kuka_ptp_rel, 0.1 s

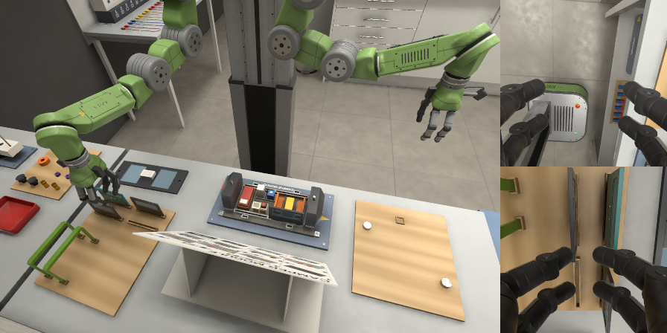R joints 13 10 59 30 138 123 -54, 576 -305 131, 0 1 -100, -100 2 0, 16, tips 19 -16 146, 18 16 146, -18 16 147, -18 -16 146. L joints 80 -22 85 51 119 150 -139, 150 590 200, 0 0 -100, 100 5 1, 69, tips 18 43 147, 18 -42 146, -18 -42 147, -18 42 146. Torso joints 826. Base. Camera 909 287 776, -63 -23 -74, -28 96 -6

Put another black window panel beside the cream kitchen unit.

R: PTP_REL {A1 1.71, A2 2.62, A3 -2.70, A4 -1.09, A5 1.01, A6 -1.77, A7 -0.71}
R: GRIP(16.1)
L: GRIP(69.5)
